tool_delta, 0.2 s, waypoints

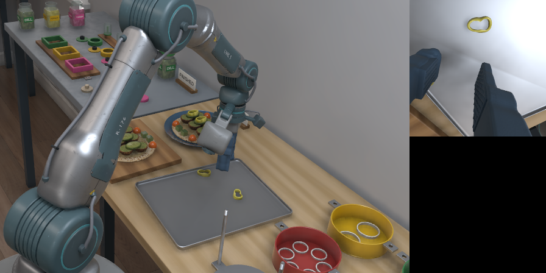R 117 776 1147, -4 99 -10, -25 -10 -96, 42. Base. Camera 868, 5 52 85, 100 -9 0

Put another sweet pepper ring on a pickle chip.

R540509532501502487500 B500500500
